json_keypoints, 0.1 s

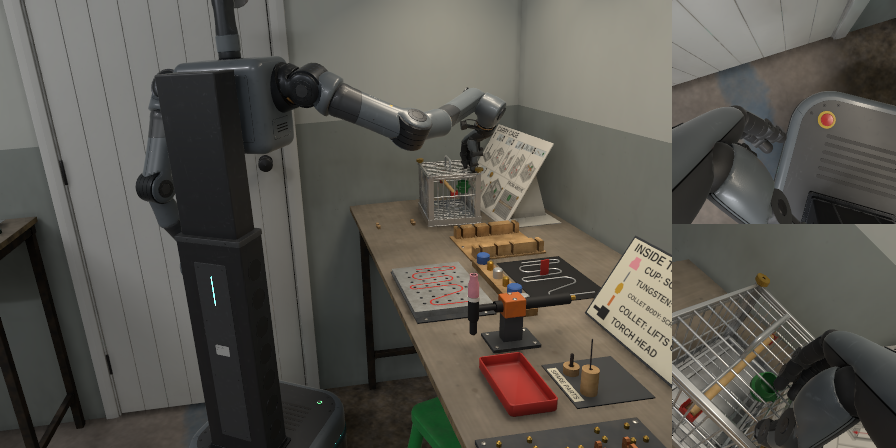R 533 -552 1012, 0 0 -100, 81 58 0, 34, tips 23 21 124, 26 72 125, 6 72 124, -13 40 66. L 69 201 539, -40 -65 -65, -47 -47 75, 96, tips 17 13 122, 29 -106 123, 6 -107 125, -18 -107 121. Base. Camera -1239 -906 1440, 85 41 -32, 42 -91 -7
{"right": {"points": [532.6, -552.0, 1132.3, 510.6, -568.1, 1012.4, 554.9, -536.6, 1012.3], "thumb": [23.5, 21.1, 124.1], "index": [25.8, 72.1, 124.9], "middle": [5.6, 71.7, 124.1], "ring": [-13.1, 40.1, 66.3]}, "left": {"points": [117.1, 278.5, 617.4, 42.4, 173.6, 582.7, 96.6, 228.1, 495.8], "thumb": [16.9, 12.7, 121.9], "index": [29.1, -106.1, 123.5], "middle": [5.6, -107.0, 124.6], "ring": [-18.0, -107.0, 121.0]}, "base": [0.0, 0.0, 0.000]}

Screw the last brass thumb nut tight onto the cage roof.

{"right": {"points": [535.3, -564.9, 1132.2, 518.2, -582.4, 1012.2, 552.7, -548.0, 1012.2], "thumb": [16.5, 27.1, 122.5], "index": [26.0, 72.1, 124.8], "middle": [5.6, 71.2, 124.1], "ring": [-13.3, 40.4, 65.8]}, "left": {"points": [118.3, 277.4, 618.1, 43.6, 172.6, 583.3, 97.5, 227.2, 496.4], "middle": [5.6, -106.9, 124.6]}, "base": [0.1, 0.0, 0.001]}
